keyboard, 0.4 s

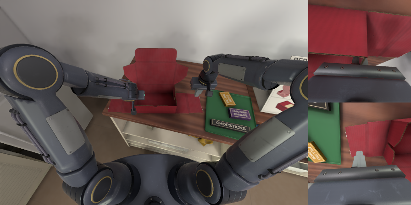R 234 522 421, 0 99 13, -100 -1 1, 0. L -105 584 447, 0 85 52, -100 0 0, 2. Base. Head 0 55. Camera 1405, 0 82 57, 100 0 0

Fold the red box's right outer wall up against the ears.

R> d51 f36 k6 L> x2
